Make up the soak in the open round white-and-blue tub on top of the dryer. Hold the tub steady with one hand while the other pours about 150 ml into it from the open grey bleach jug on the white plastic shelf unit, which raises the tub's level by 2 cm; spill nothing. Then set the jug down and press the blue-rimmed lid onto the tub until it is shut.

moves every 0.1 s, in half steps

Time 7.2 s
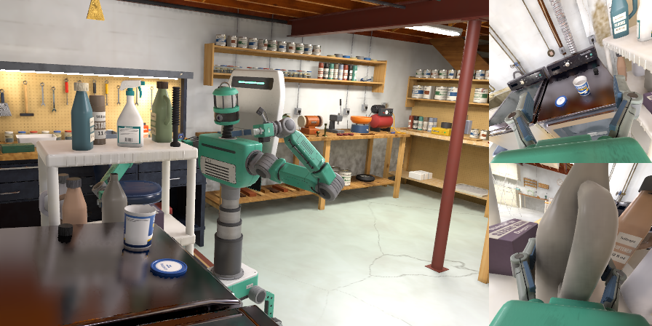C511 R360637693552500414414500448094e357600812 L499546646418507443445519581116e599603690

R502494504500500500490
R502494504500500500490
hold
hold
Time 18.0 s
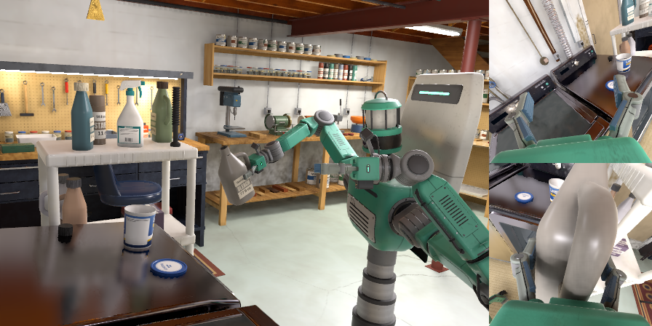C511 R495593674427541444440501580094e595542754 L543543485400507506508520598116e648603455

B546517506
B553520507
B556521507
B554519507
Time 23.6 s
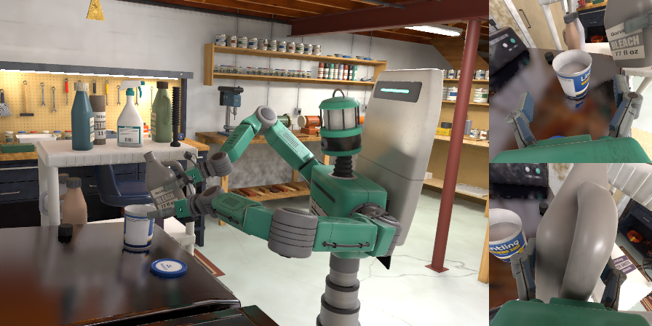C511 R432595627408540495494498600094e523537695 L440602568420533550553501585116e533578471

R492496500518494505500 L471534525500500510500
R488498500526492507500 L463538529500500512500
R488496498530490507500 L461540531498500512500
R490496498532488509500 L463534529498500512500
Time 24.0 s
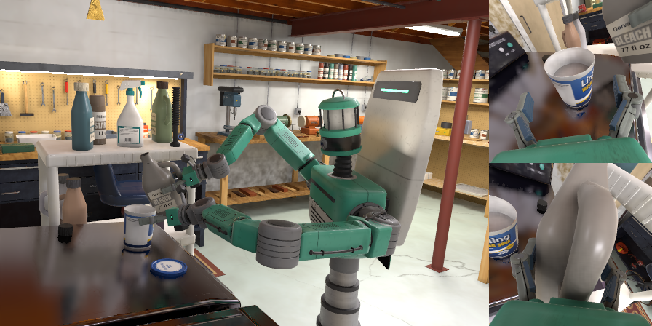C511 R429595627407537497488478597094e523536691 L431610574418527550553506585116e526587478

R490496498532488509500 L467526525500500510500
R490498498532488509500 L471518523
R490498498532490509500 L471514521
R490500498532490511500 L471512521500500502500
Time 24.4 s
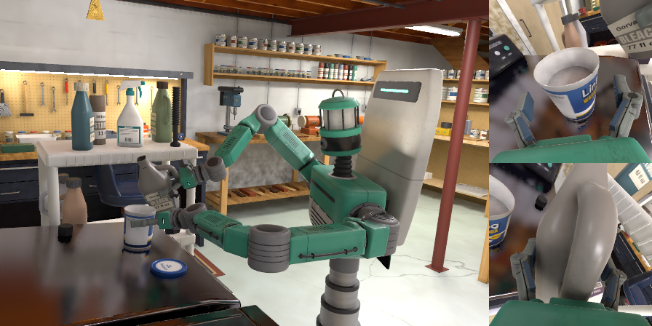C511 R426595627405531497482454587094e523535687 L423614579417525550553507585116e522593485

R492500496532490511500 L471510519
R494502496534492511500 L471508519
R494502494534494513500 L475508519
R496504492534494513500 L481508515500500500481
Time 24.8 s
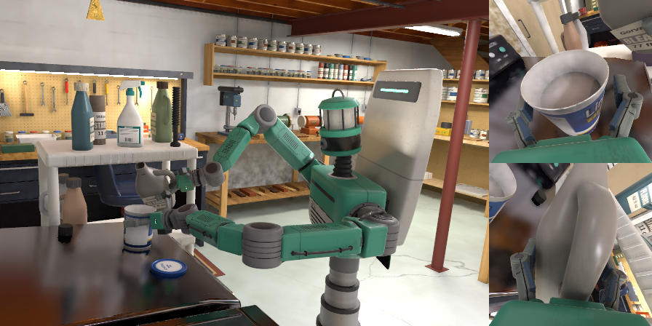C511 R423596626403524498482433572094e522534680 L417616584417524550553508584116e518594492

R498506492532494513500 L490506506
R498504492533494515500
R500506492533494517500
R502506492533496517500e492508454
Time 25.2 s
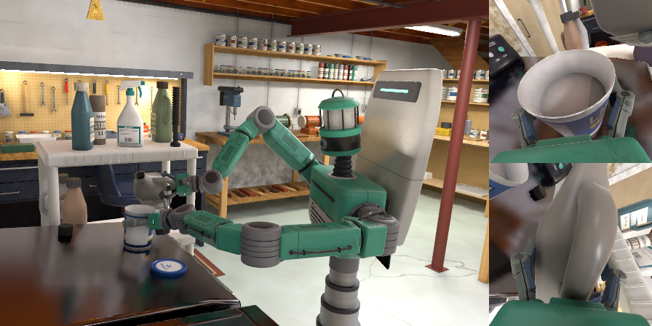C511 R422599624401514498487416553094e520535673 L415616584417524550553508584102e517595494

R502508492535496515500e492508452
R500508490535496515500e492512454 L504500500500500502494
R500508492531496515500
R502506494529496515500
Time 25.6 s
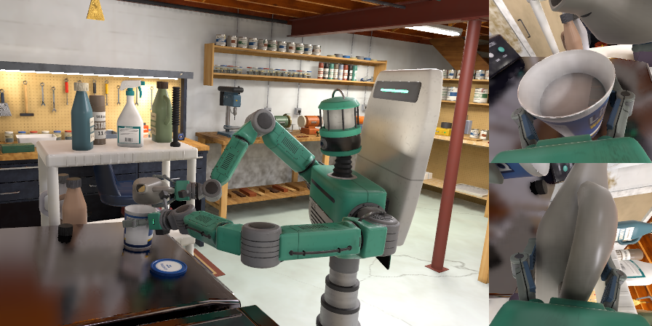C511 R421601622400504497495405532094e519537665 L416616584417524550553508584102e517595494

R502502496522498511500
R502502496514498507500
hold
R504498500504500502500
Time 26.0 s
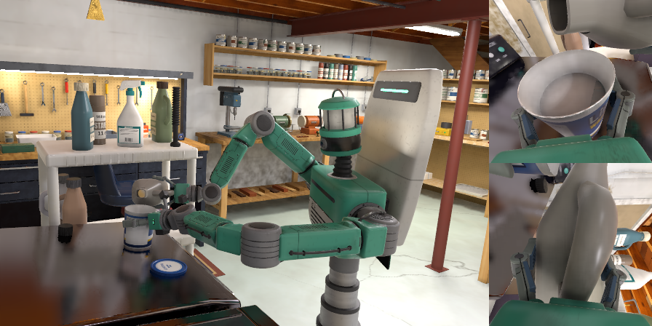C511 R420602622400501496498403524094e519538661 L416616584417524550553508584102e517595494

hold
hold
R504494502506500504500
R504490502510500504500
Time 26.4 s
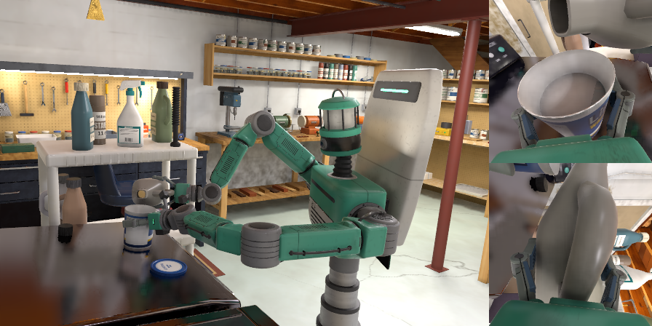C511 R421601622400500496499402521094e519538661 L416616584417524550553508584102e517595494

R504486502512500504500
R504484502512500504500
R504482502514500503500
R504482502514502503500
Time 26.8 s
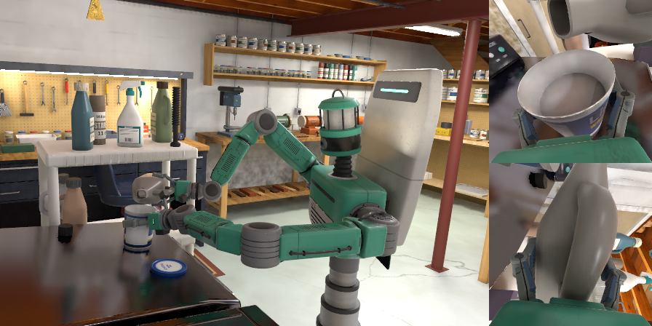C511 R421598622400500496500401512094e521536659 L416616584417524550553508584102e517595494

R504486502512500504500
R504490500510500502500 L504500500500500500500
R504492500506500502500
hold
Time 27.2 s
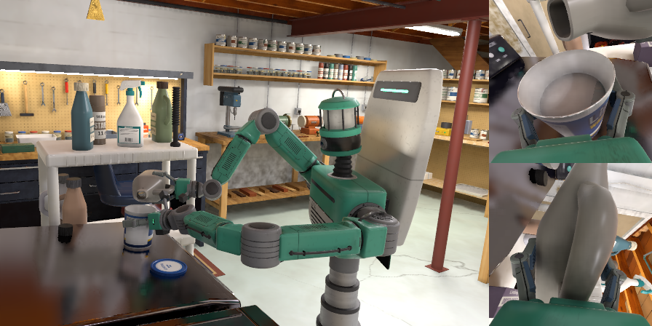C511 R421597622400500496500400506094e523535657 L416616584417524550553508584102e517595494

hold
hold
hold
R504494502502500502500
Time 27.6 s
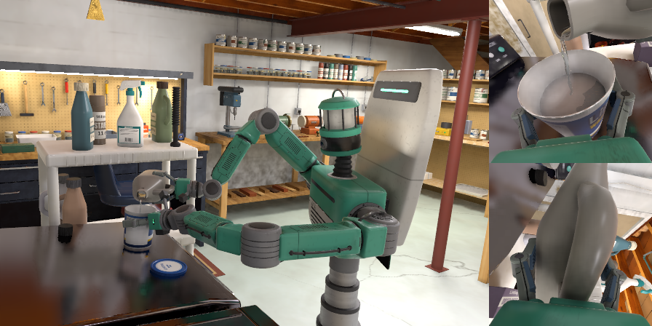C511 R421597622400500496500400506094e523535657 L416616584417524550553508584102e517595494

R504492502504500502500
R502492500506500502500
R502494500
R504494500
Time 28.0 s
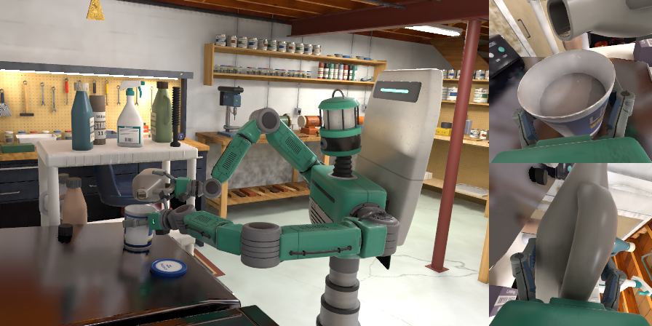C511 R421596622400500496500400504094e523534657 L416616584417524550553508584102e517595494

hold
hold
hold
R502496500502500502500
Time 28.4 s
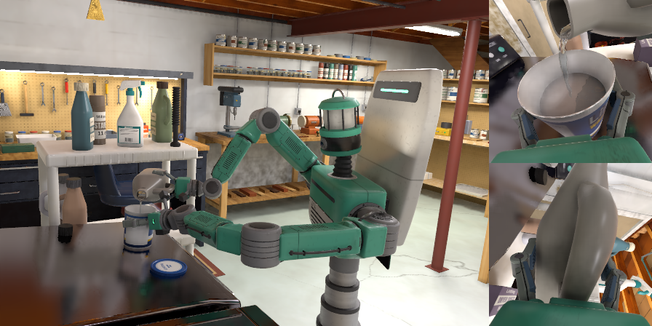C511 R421596622400500496500400504094e523534657 L416616584417524550553508584102e517595494

R504496500504500502500
R504494498
hold
R504496500502500502500
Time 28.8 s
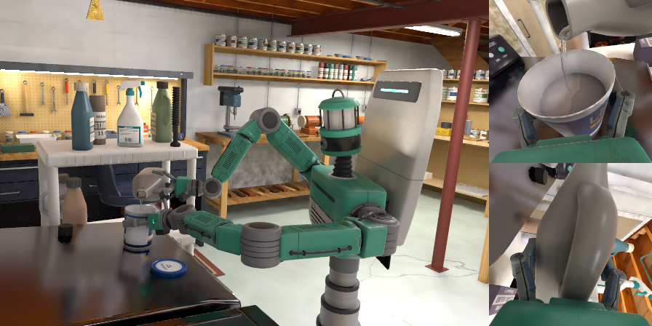C511 R421596622400500496500400502094e524534657 L416616584417524550553508584102e517595494

hold
hold
hold
R502492500504500502500
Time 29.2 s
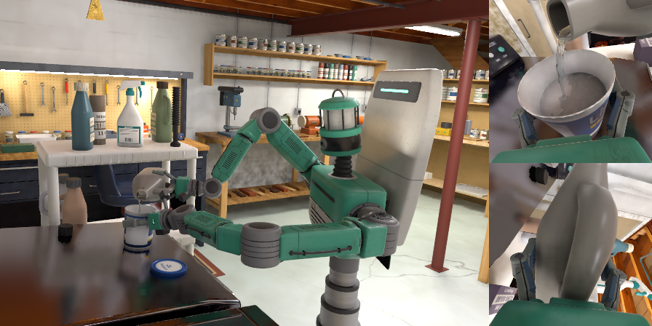C511 R421596622400500496500400502094e524534657 L416616584417524550553508584102e517595494

R502488498506500502500
hold
R504494500
hold
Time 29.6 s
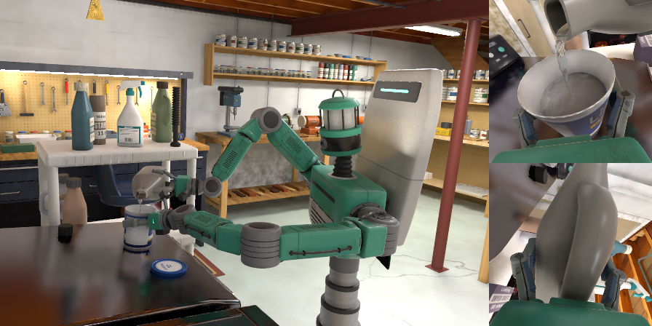C511 R421595622400500496500400500094e525533656 L416616584417524550553508584102e517595494

hold
hold
R504494500502498502500
R504494500504498502500
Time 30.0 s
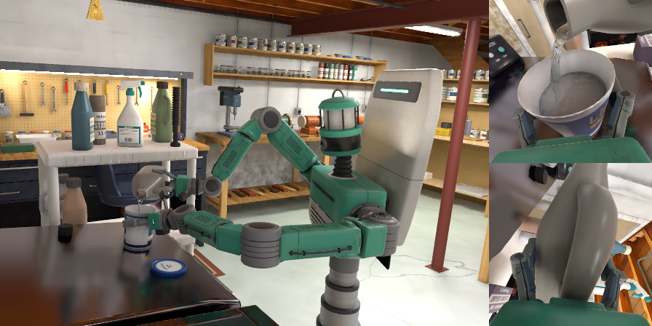C511 R421594622400500495500400499094e525533656 L416616584417524550553508584102e517595494

R504494502
hold
hold
R504498500
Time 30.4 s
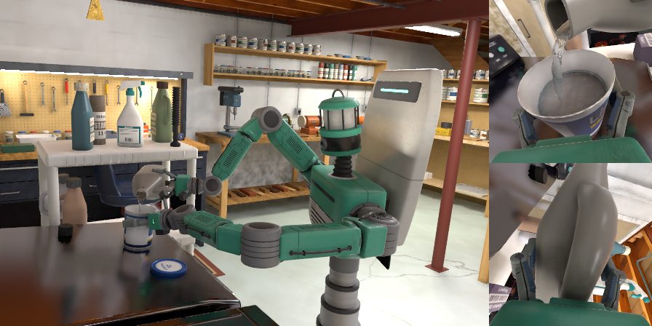C511 R421594622400500495500400498094e525532656 L416616584417524550553508584102e517595494

hold
hold
hold
hold
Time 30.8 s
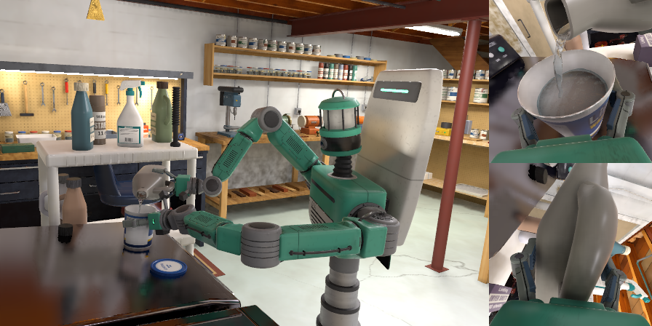C511 R421594622400500495500400498094e525532656 L416616584417524550553508584102e517595494

hold
hold
hold
hold
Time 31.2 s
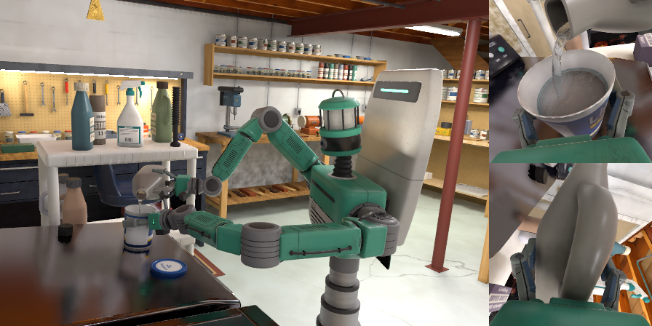C511 R421594622400500495500400498094e525532656 L416616584417524550553508584102e517595494

hold
hold
hold
hold
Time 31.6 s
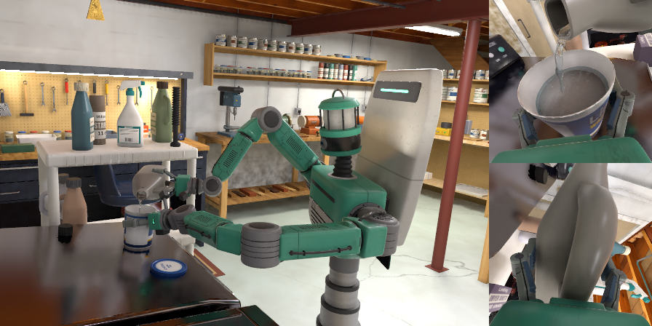C511 R421594622400500495500400498094e525533656 L416616584417524550553508584102e517595494

hold
hold
hold
hold
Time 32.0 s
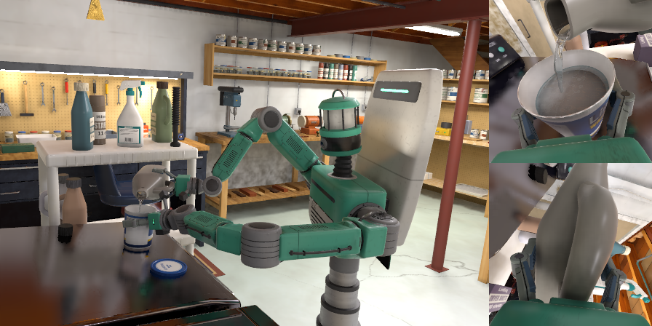C511 R421594622400500495500400498094e525533656 L416616584417524550553508584102e517595494

hold
hold
hold
R504504502496500500500
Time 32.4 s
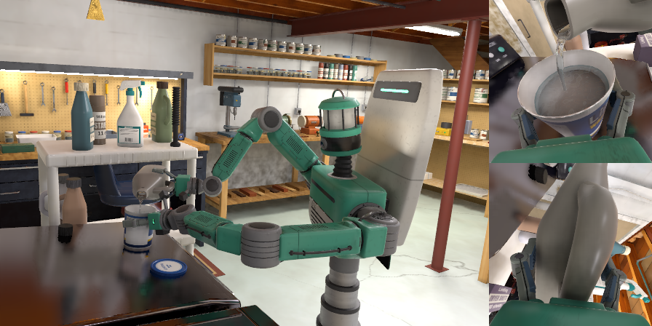C511 R421594622400500495500400498094e525533656 L416616584417524550553508584102e517595494

R504512502488502500500
R504520502480502501500
R502524502472500499500e475524515
R502520504468500497500
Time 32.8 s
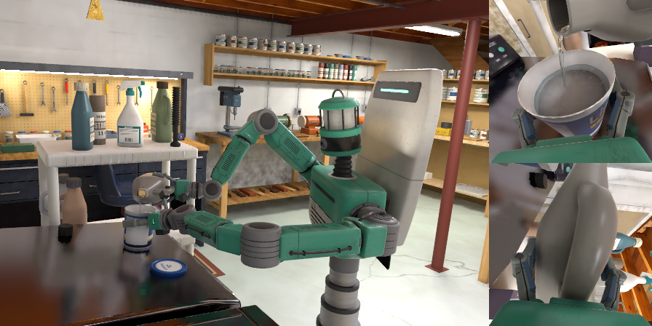C511 R421599622400501496498401517094e521535659 L416616584417524550553508584102e517595494

R504512504466502495500
R504504506468502493500
R504500506468502493500
R504494506468502493500
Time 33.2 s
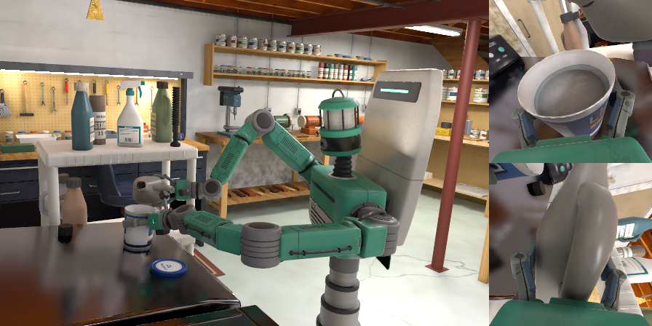C511 R421600623400506497493409542094e519537666 L416616584417524550553508584102e517595494

R502492506468502493500
R500492508468502493500
R498492506468502495500 L504500500500500500514
R496494502468502497500
